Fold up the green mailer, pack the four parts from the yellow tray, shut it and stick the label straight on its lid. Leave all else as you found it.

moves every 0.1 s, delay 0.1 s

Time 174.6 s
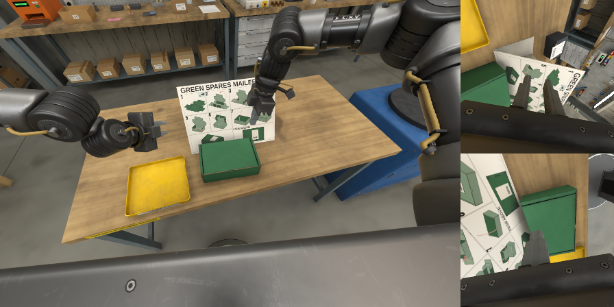C554 R521608362483599496519500402000e584524333 L442603353521560577499421561022e365540295 E495555

R502501500 L494493548521510497500
L494495553522511497505
L493496558525512496500
L493496561527513496508
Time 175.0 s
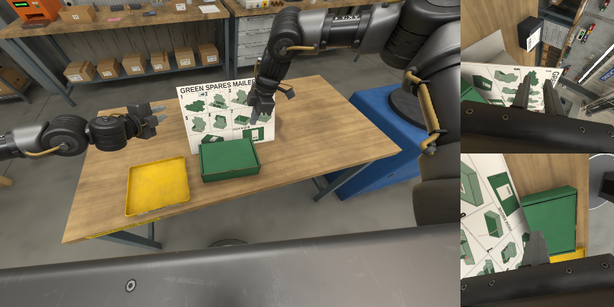C554 R521608362483599497519500402000e583524333 L438600371534537587502408539022e356562283 E495555

L493497563528513496500e523532520
L496497554524511496500e526526523
L499498530514506498500
L501499510506502499500
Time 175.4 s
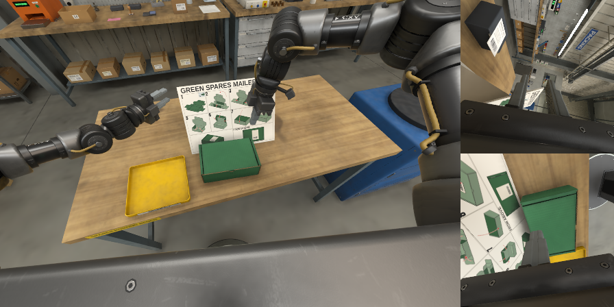C554 R521609362483599497519500402000e583524333 L436599395549505587501400505030e363574289 E495555

hold
hold
hold
hold
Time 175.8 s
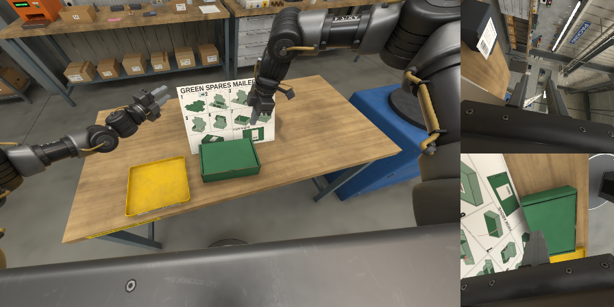C554 R521608362483599497519500402000e583524334 L435598398551500586500400500030e365576290 E495555

hold
R500500501 L501500500
hold
hold
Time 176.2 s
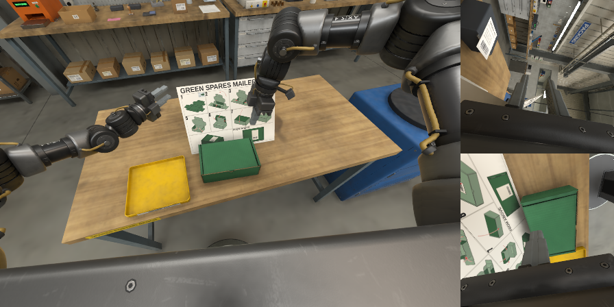C554 R520609362483599497519500402000e583524333 L435599398551500586500400500030e365576290 E495555

hold
hold
R500504499e500501499 L500504500e500504500
R500510499e500508499 L500511499e500511500
R500519500e501518500 L500519499e500519500
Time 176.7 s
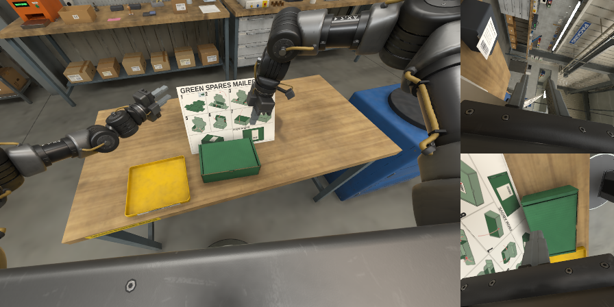C554 R520609363483599497519500402000e583524333 L436599398551500586500400500030e365576290 E495555

R500525501e501525501 L500525500e501524500
R500527500e501526501 L500527501e501525500
R500525500e501523500 L501525500e501524500
R500523499e501522500 L501522499e500523500
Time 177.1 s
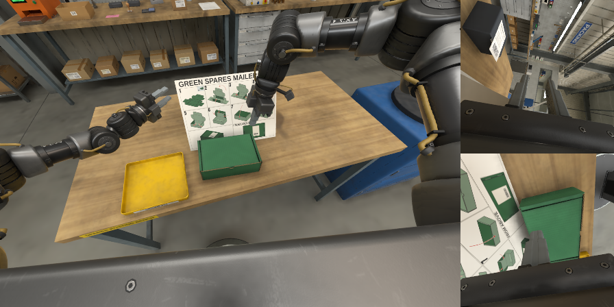C554 R520610362483599497519500402000e583525333 L436600398551500586500400500030e366577290 E495555

R500522499e501522500 L500521499e500522500
R500519500e501520499 L500520500e500520500
R500513501e501516498 L500514500e498516500
Re501509499 L500506500
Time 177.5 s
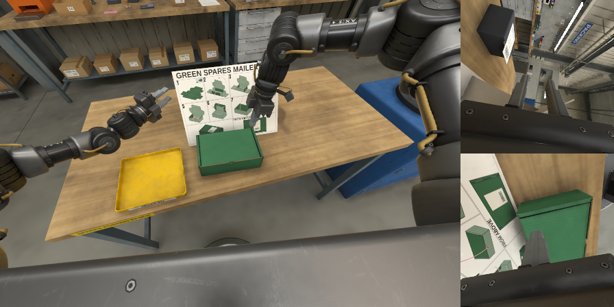C554 R520610362483599497519500402000e583525334 L436600398551500586500400500030e366577290 E495555

hold
hold
hold
hold
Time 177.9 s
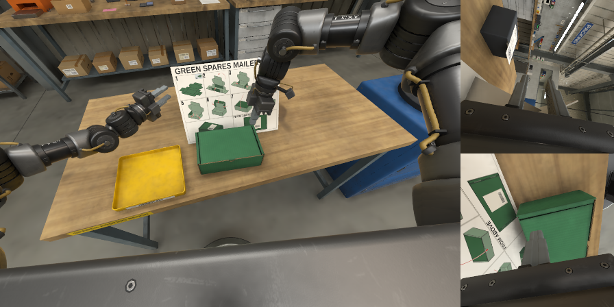C554 R520609363483599497519500402000e583524333 L436599398551500586500400500030e365576290 E495555

R500501500 L508514513
L515528526
L520537533500501500500
L520537533
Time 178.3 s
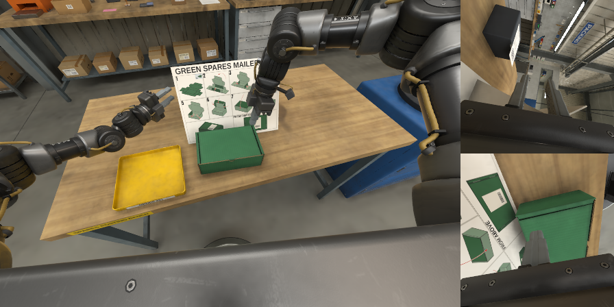C554 R520609363483599497519500402000e583524334 L438604402551500586500400500030e371580295 E495555

L518532530
L516527527
L514520524
L514516522500499500496
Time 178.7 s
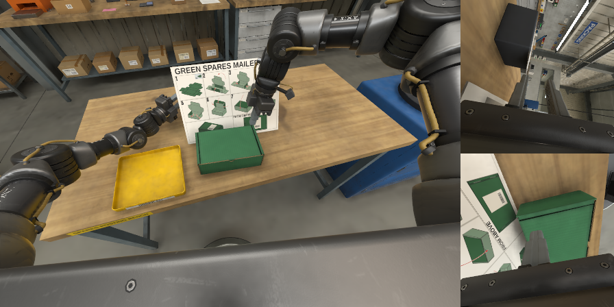C554 R520609362483599497519500402000e583524333 L446617414552500585500400500030e387589303 E495555

L512510520
L510505517500499500494
L509501516
L510500515
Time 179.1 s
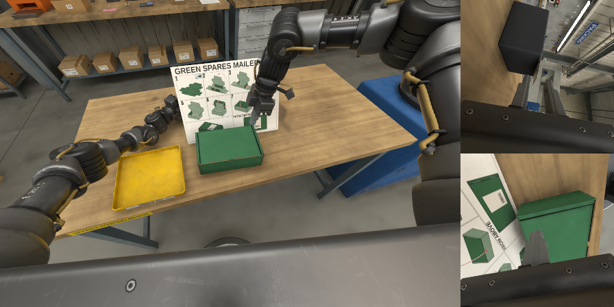C554 R520609362483599497519500402000e583524333 L450621423552500586500400500024e400593308 E495555

L507500510
L503500504499500500500
hold
L498500500500500500476
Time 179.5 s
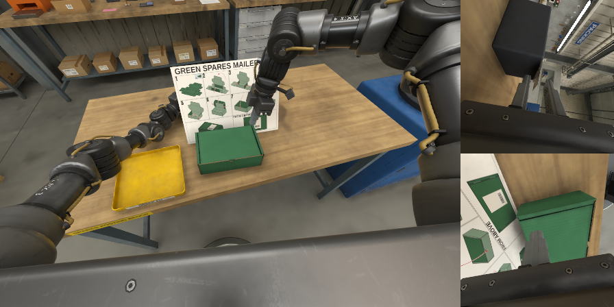C554 R520609362483599497519500402000e583524333 L453621427552500586500400500024e407593311 E495555

L499500500
hold
hold
hold
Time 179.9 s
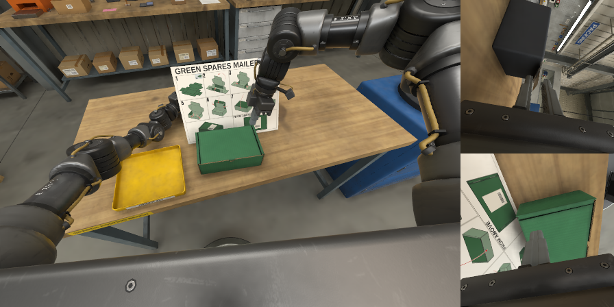C554 R520609362483599497519500402000e583524333 L453621427552500586500400500010e407593311 E495555

hold
hold
hold
L500495500492500498500
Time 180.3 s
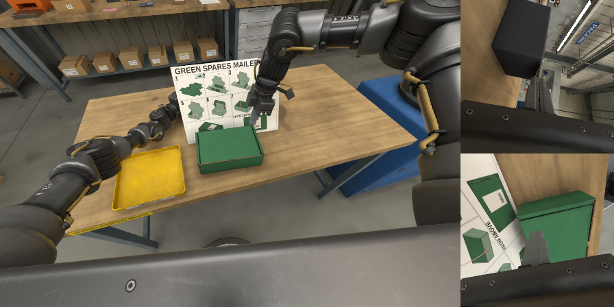C554 R520609362483599497519500402000e583524333 L453621427552500586500400500000e407593311 E495555

L499489500483500496500
L499480500478500495500
L498473499477500495500
L493460495483500497500e470454503
